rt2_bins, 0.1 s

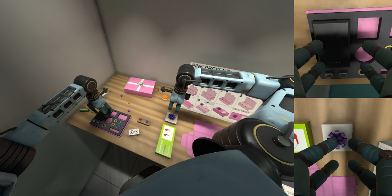R 337 -331 108, 0 1 -100, 64 -77 -1, 13, tips 19 -15 131, 19 14 131, -19 15 131, -19 -15 131. L 543 39 59, 0 0 -100, -79 -61 0, 53, tips 19 34 131, 19 -35 131, -19 -36 131, -19 35 131. Base. Head -29 49. Camera 122 -39 565, 58 -32 -75, -48 -88 0

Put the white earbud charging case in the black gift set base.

0 128 128 128 128 128 128 225 128 128 128 128 128 128 128 128 128 128 128 128 113 118 128 128 128 105 153 128 128 128 128 129 128 128 129 128 128 127 128 128 128 128 128 128
